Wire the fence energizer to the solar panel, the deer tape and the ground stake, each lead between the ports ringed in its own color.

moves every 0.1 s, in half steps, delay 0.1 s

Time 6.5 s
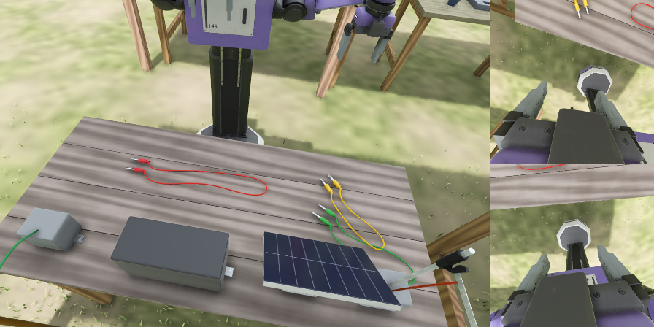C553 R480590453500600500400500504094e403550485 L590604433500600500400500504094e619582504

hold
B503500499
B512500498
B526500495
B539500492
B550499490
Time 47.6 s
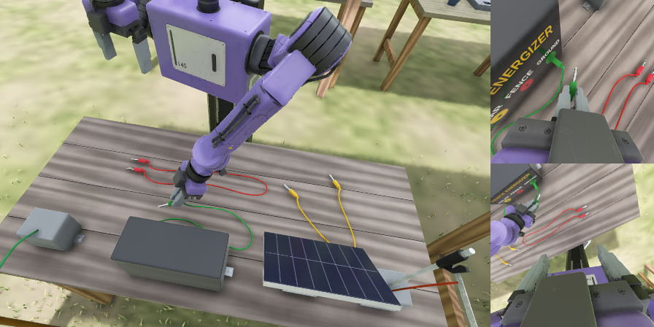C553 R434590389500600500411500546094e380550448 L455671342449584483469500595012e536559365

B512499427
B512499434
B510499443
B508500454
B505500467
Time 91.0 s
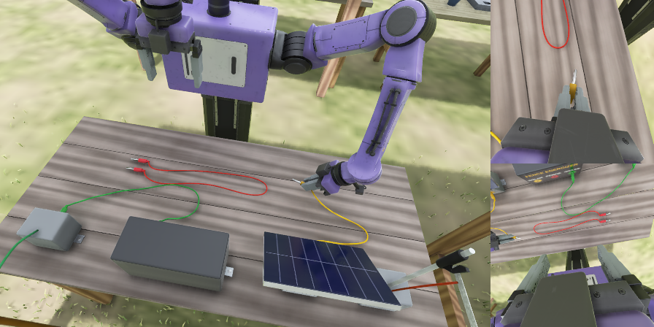C553 R466590375500600500401500515094e394550415 L559679365452584525545499589012e593563398

L435498480500454500500
L435498480500454500500
L435500480498454501500
L435498480498454501500
L437498479498452501500
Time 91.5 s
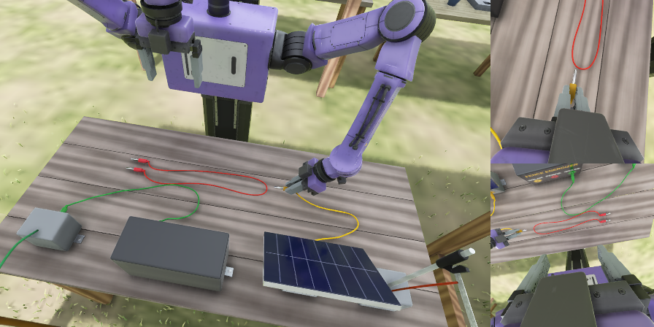C553 R466590375500600500401500515094e394550415 L543679360446584504507500600012e591561398

L437498479500454500500
L437500479500454500500
L438500480500454500500
L438498480500454500500
L439498482500454500500
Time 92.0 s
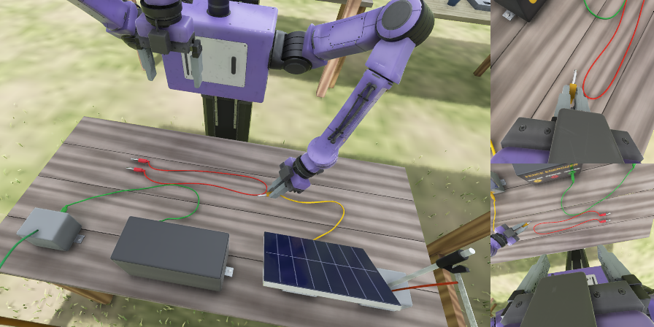C553 R466590375500600500401500515094e394550415 L530678356448584487474499597012e589561396

L438498480498454501500
L438498480498454501500
L441498480498454501500e492526468
L441498480500454500500e486528463
L442498482500454500500e480532459
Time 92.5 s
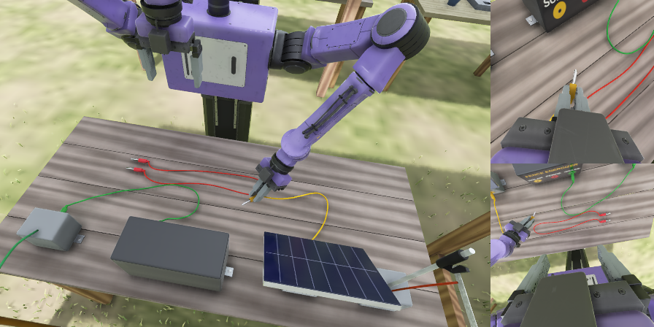C553 R466590375500600500401500515094e394550415 L515678350457584467439500579012e585565388

L441500480500454500500e467530455
L441498480498454501500e454526452
L441498480498454501500e440520450
L441498480498454501500e429516452
L442498482500454500500e421514455
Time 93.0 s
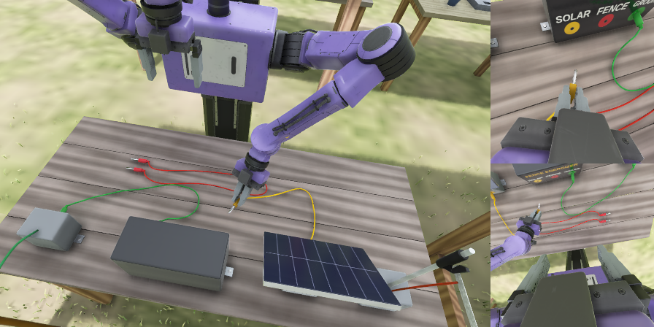C553 R466590375500600500401500515094e394550415 L503678346470584455417500555012e577569380

L442500482500454500500
L444498484500456500500
L448502480498460501500
L456502476498466501500
L468508466500476500500
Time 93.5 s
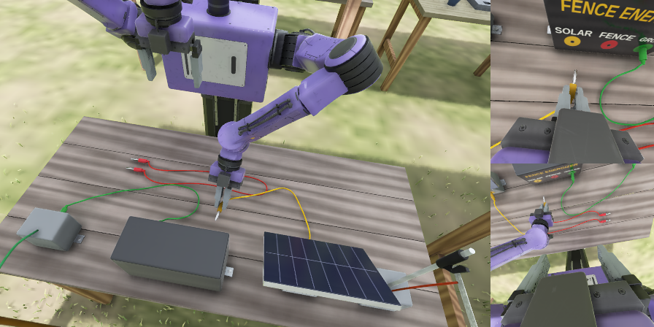C553 R466590375500600500401500515094e394550415 L491678342487584447403500524012e559572371

L482510461500486500500
L492510461500494500500
L498508468
L501504482
L501502492
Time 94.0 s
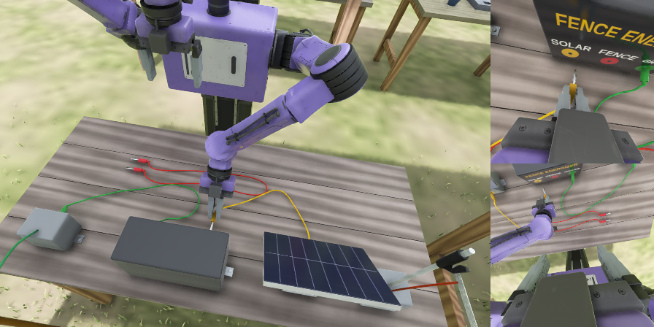C553 R466590375500600500401500515094e394550415 L487680334491584447401500515012e552575368

hold
hold
L509502495
L515502490
L518502484499498498500
L515502480
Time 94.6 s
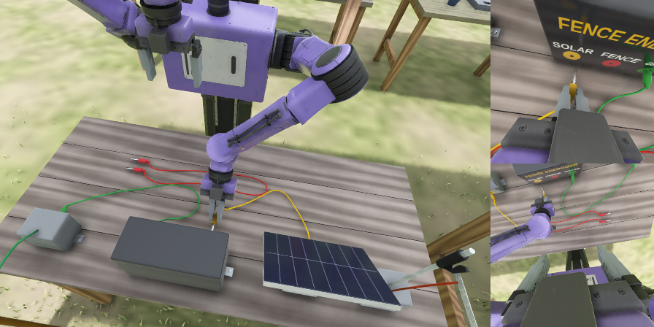C553 R466590375500600500401500515094e393550415 L489681333491584446401500515012e553576368

L508502478
L504502479
L499500480
L498500481
L497500480
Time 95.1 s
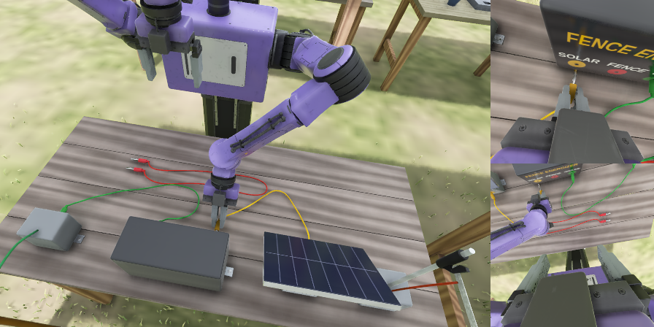C553 R466590375500600500401500515094e393550415 L491681328492584446401500515012e554576368

L497500480
L495500478
L496498475
L495500471
L495498468
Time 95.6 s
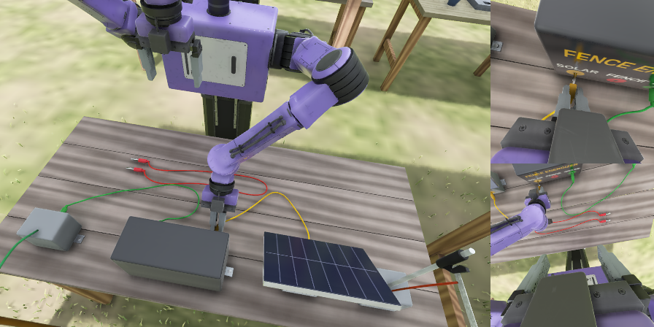C553 R466590375500600500401500515094e393550415 L490681324492584446401500514012e553577368

L493500462
L495498461
L492498455
L493498452
L495500468
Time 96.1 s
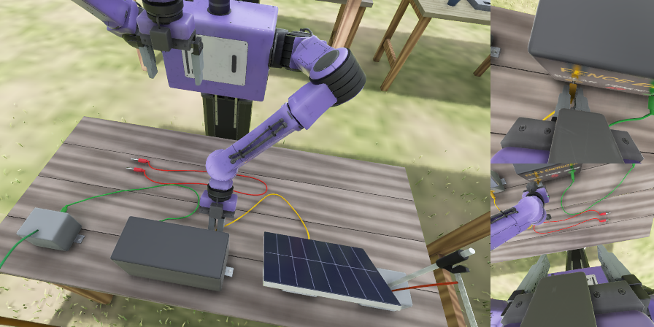C553 R466590376500600500401500515094e394550415 L489681319493585448401500514013e552578367

hold
hold
hold
L498500484e507506499
L499500496
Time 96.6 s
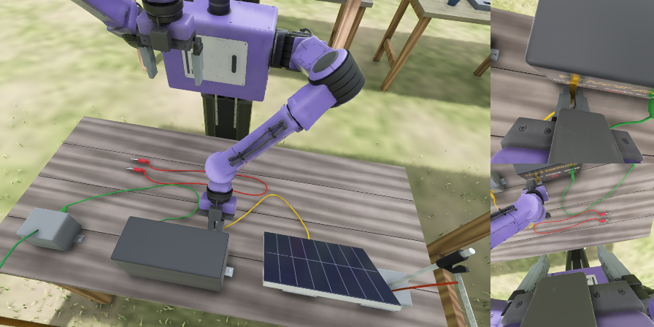C553 R466590376500600500401500515094e394550415 L489681319493585448401501515012e552579367

L500500500
L500500503
hold
hold
hold
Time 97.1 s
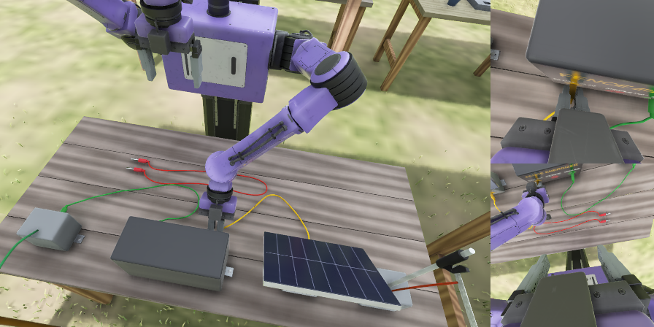C553 R466590375500600500401500516094e394550415 L489681319493584447401500514012e553579367

hold
L500500503498502501518
hold
hold
L500498500
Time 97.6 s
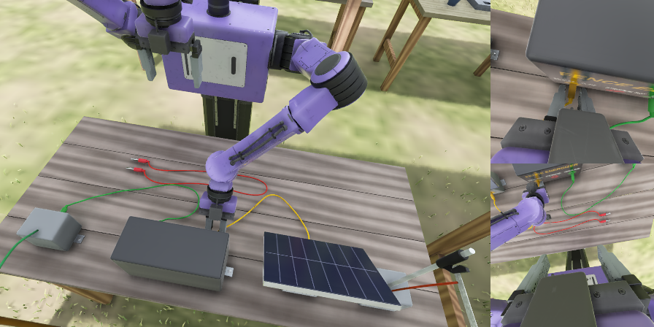C553 R466590375500600500401500515094e394550415 L489681319492584446401500515030e553579367

Le506508498
Le515516496
Le523526494
L502492506
L502484516
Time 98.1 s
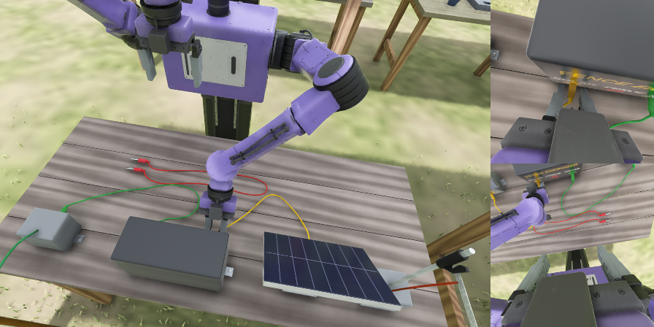C553 R466590375500600500401500515094e394550415 L489681319492584446401500515030e555581367

L500470528500502500500
L494464543500506500500
L476466557500518500500
L458476569500530500500
L442488572500540500500
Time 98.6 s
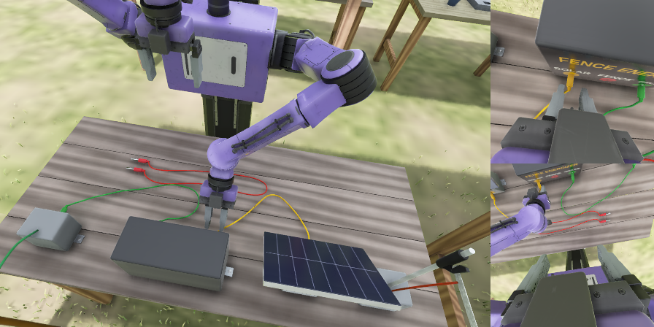C553 R466590375500600500401500515094e394550415 L487674328488584447402500522030e558576369

L433498573500546500500
L429500572500548500500
L429500572500548500500
L432502572500546500500
L432502572500546500500e471504495
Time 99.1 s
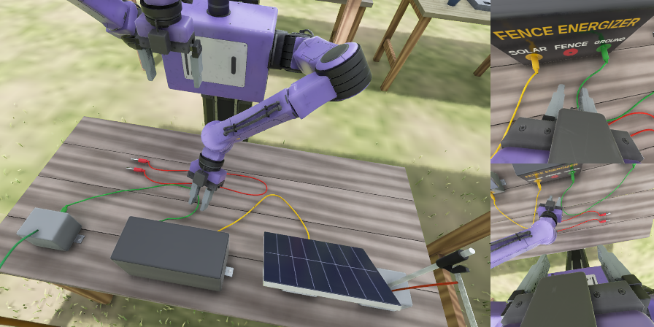C553 R466590375500600500401500515094e394550415 L473674342472584453414500551030e554575369

L433502573500546500500e471506495
L432500572500548500500
L433502573503548500500
L433502573503548500500
L433502573501546502500
